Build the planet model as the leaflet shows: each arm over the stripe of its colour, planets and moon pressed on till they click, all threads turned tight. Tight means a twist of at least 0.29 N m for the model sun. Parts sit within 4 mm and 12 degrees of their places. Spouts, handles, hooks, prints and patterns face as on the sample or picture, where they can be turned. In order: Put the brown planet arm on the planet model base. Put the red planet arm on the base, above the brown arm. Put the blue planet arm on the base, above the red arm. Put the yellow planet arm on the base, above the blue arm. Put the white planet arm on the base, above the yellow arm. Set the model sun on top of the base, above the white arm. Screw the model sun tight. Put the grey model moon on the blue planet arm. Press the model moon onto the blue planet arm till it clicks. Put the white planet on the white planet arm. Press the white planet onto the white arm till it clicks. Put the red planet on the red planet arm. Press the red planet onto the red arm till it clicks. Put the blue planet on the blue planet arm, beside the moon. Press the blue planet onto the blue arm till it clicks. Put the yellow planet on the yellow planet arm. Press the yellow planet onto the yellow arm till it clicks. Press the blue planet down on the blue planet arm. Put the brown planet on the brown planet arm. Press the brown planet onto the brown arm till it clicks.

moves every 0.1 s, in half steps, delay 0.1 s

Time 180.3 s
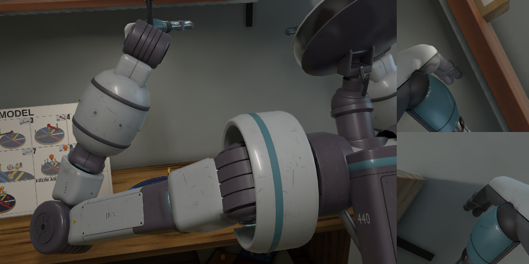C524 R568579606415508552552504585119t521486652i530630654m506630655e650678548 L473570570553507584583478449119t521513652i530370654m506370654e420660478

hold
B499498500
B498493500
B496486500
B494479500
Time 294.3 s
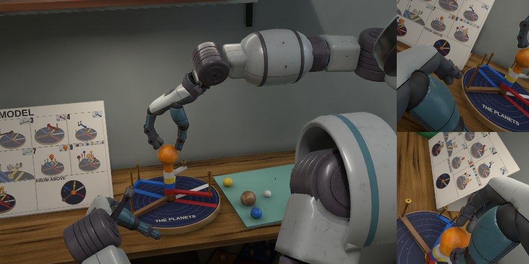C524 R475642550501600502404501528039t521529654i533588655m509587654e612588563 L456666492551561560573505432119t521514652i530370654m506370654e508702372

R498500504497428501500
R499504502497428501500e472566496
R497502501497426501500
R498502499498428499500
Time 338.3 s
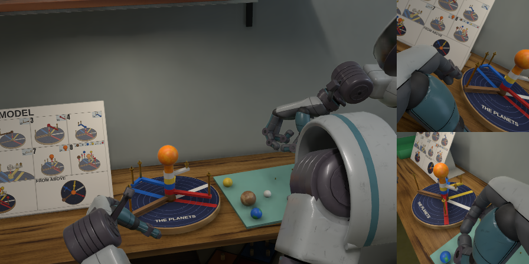C524 R545643539466585460423499564000t524546633i528567635m508554592e700608564 L456666493552561560573505432119t521514652i530370654m506370655e508702372

R414456512502490501500t500505500i500499500
R451478505t500500499
Rt501501499i501497499m500500498
R504500500499500502500t501501499m501500496
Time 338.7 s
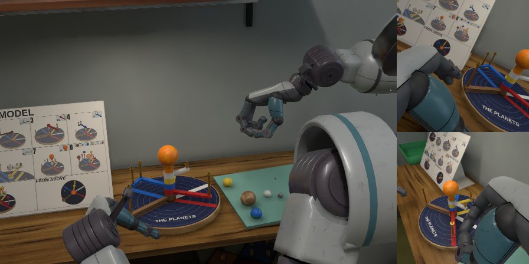C524 R530636540469586458419499559000t524548633i528566636m508554593e682602570 L455666493552561560573505432119t521514652i530370654m506370655e508702372

R504500500499500502500t501503499i501496499
Rt500502499i500498499m500500496
Rm500500497
Rm500500497
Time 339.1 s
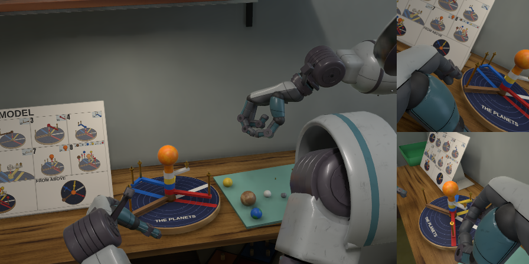C524 R531636540468585458419499559000t524548633i528565636m509554588e683603569 L456666493552561560573505432119t521514652i530370654m506370655e508702372

R500500500
hold
Ri500499499
R500500500
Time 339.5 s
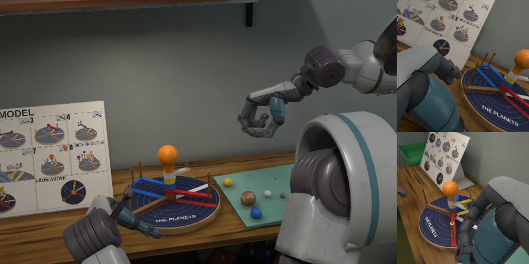C524 R531636540468585458419499559000t524548633i528565635m509554586e683603569 L456666493552561560573505432119t521514652i530370654m506370655e508702372

hold
hold
hold
Rt500501499
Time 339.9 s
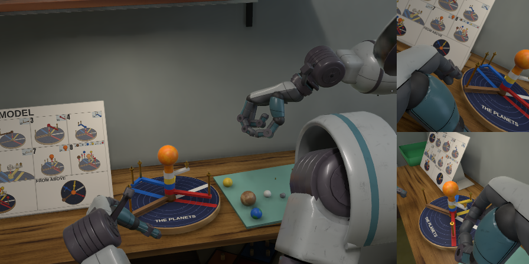C524 R531636540468585458419499559000t524548633i528565635m509554585e683603569 L456666493552561560573505432119t521514652i530370654m506370655e508702372

hold
hold
R510490508513494498500i500500499
R520482513524488497500t500495500i499506500m500500503
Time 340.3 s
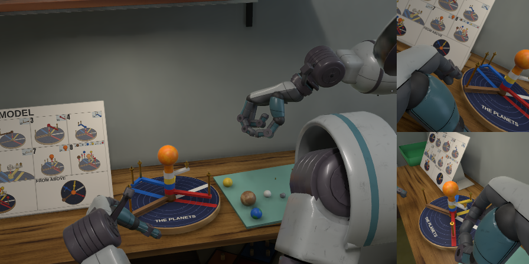C524 R531636541469585459419498558000t524548633i528565635m509554585e683603569 L456666493552561560573505432119t521514652i530370654m506370655e508702372

R525486516531486497500t500488502i498514501m500500506
R527502517534484496500t500486501i498517501m500500507
R526512519534484496500t500490500m500500503
R524518518533484498500m500500502e520488493
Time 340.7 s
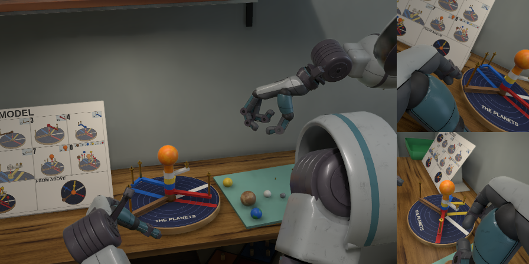C524 R537634545474594477413488547011t524536634i526581636m509554592e686598568 L456666493552561560573505432119t521514652i530370654m506370655e508702372

R524524515533484498500e520490493
R521528512534484496500i500499499e516496495
R518530510534486496500e511502497
R516532509534486496500e513504498
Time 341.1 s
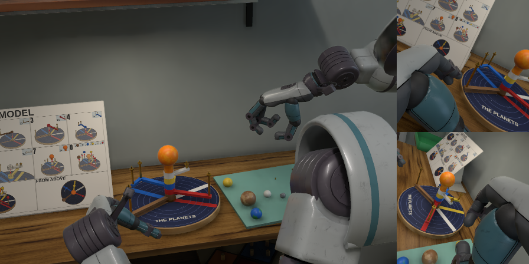C524 R542640549478598498408480533015t524533633i526583635m509554593e690597567 L456666493552561560573505432119t521514652i530370654m506370655e508702372

R514534508533484498500e511506497
R515536506533484498500e511508497
R515536506534484496500
R513536505534484496500
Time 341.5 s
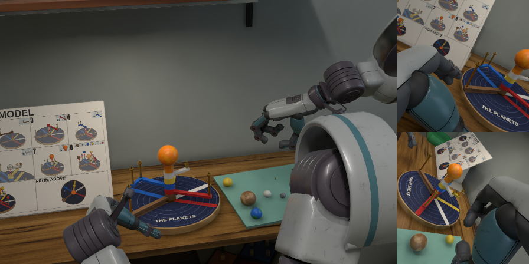C524 R545647552479596521404475516015t524533633i526583635m509554593e693598566 L456666493552561560573505432119t521514652i530370654m506370655e508702372

R511538506533486498500t500501500
R511542504531486497500
R511540504534486496500
R511540504534484496500e504520497
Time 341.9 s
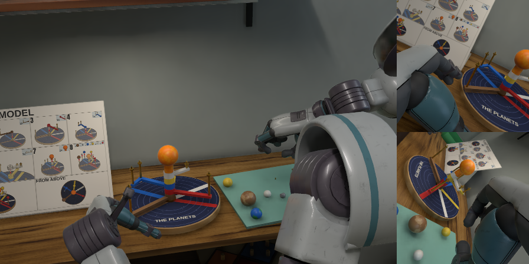C524 R548655554478588541403476499014t524534633i526583635m509554593e694603566 L456666493552561560573505432119t521514652i530370654m506370655e508702372

R510540503533484498500e506522497
R510542503533484498500
R509544500534484496500
R508542502534486496500
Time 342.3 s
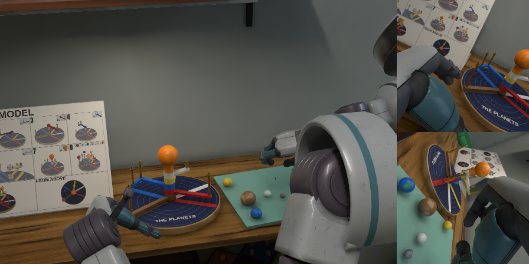C524 R550664555473576559404481481014t524534633i526583635m509554593e696608566 L456666493552561560573505432119t521514652i530370654m506370655e508702372

R508542502533486498500
R510544503533484498500
R510544503533484498500e514534492
R508544502531486497500
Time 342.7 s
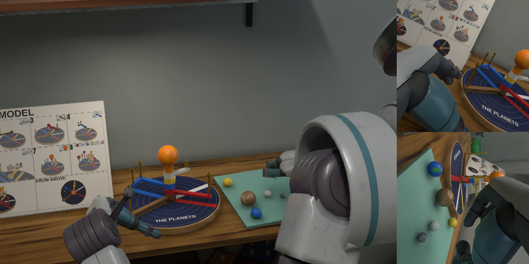C524 R551672556467560573406490466014t524534633i526583635m509554593e698617564 L456666493552561560573505432119t521514652i530370654m506370655e508702372

R506548501530486496500
R506548501527488497500
R504530502
R502510501504498500500
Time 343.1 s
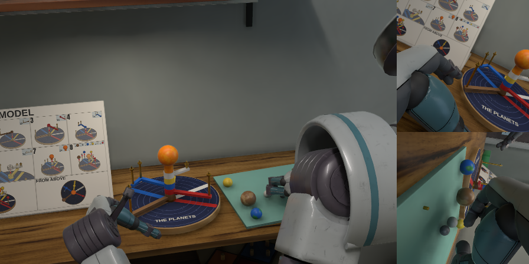C524 R552681557461545581410500457014t524534633i526583635m509554593e700625562 L456666493552561560573505432119t521514652i530370654m506370655e508702372

hold
hold
R501514498498490499500
R501528498496482498500
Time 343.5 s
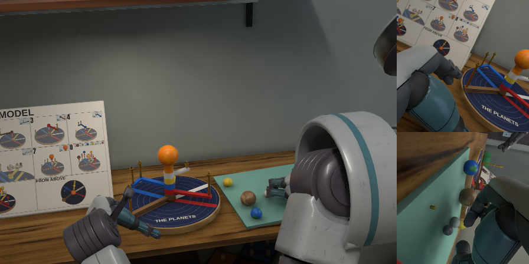C524 R552682557460544580410500456014t524534633i526583635m509554593e701627562 L456666493552561560573505432119t521514652i530370654m506370655e508702372

R503532499496486498500
R500526500e501504498
R498516499
hold
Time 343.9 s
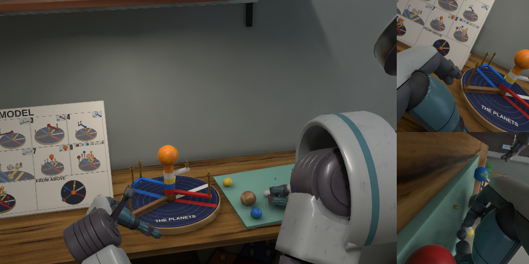C524 R552688556454546576414500448014t524534633i526583635m509554593e703627561 L456666493552561560573505432119t521514652i530370654m506370655e508702372

hold
hold
R502500501t500503500i500497500
R502500501t500504500i500495500
R502500501t500504500
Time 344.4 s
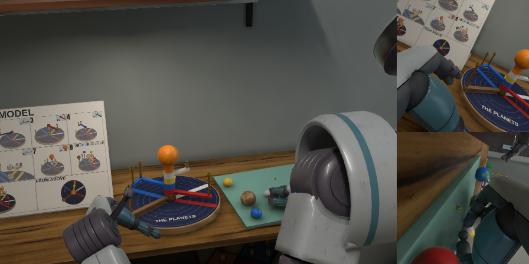C524 R552688557454546576414500449012t524535633i526581635m509554593e703627561 L456666493552561560573505432119t521514652i530370654m506370655e508702372

Ri500495500
Rt500502500i500495500
Ri500495500
Rt500503500i501495500
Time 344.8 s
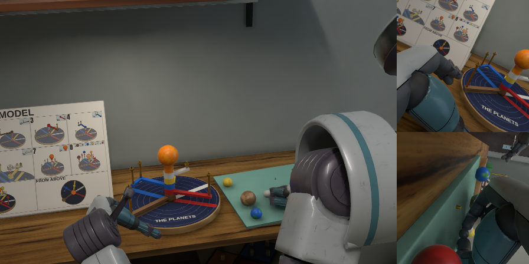C524 R552688557454546576414500449005t524539633i527575635m509554593e704627561 L456666493552561560573505432119t521514652i530370654m506370655e508702372

Rt500500499i500500501
Rt500501499i500499499m500500499
Rt500502499i500497498m500499496
R500494500
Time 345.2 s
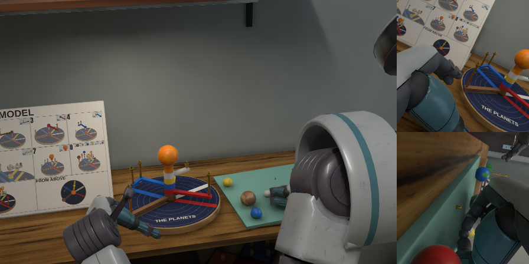C524 R552688557454546576414500449004t524539633i527573636m509554593e704627561 L456666493552561560573505432119t521514652i530370654m506370655e508702372

R500488500t501504499i501496499m500500496
R500484500m500500496
R500482500t501505499m500500496
R500488500i500496498m500500496
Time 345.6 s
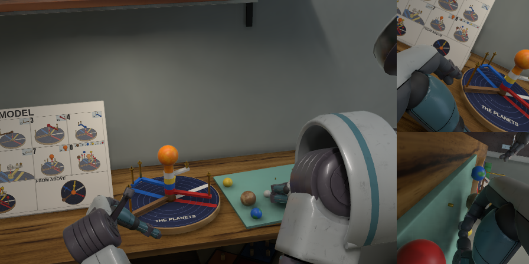C524 R552685557454546576414500449002t524540633i527572635m509554587e704626561 L456666493552561560573505432119t521514652i530370654m506370655e508702372

Rm500500496
Rt500504499i500496499m500500496
Ri500498500m500500497
Rt499500501i499501502m499501511
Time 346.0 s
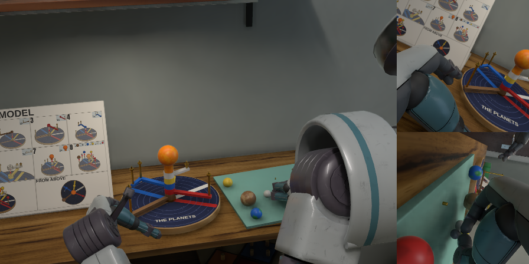C524 R552684557454546576414500449000t525545632i528568634m509554582e704624561 L456666493552561560573505432119t521514652i530370654m506370655e508702372

Rt500502501i500499502
Rt500504501i500498501m500501509
Rt500505500
Rt500504500
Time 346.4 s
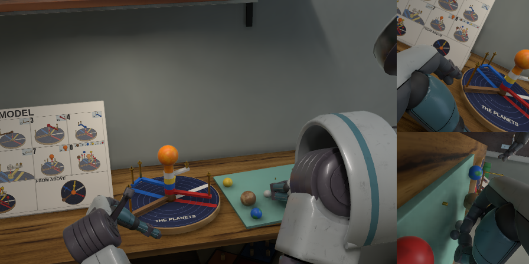C524 R552684557454546576414500449000t524548633i528566636m508554593e704625561 L456666493552561560573505432119t521514652i530370654m506370655e508702372

Rt500501499i500498499m500500499
Rt500500499
Rt500495499i500503499
Rt500490500i499511500m500500501
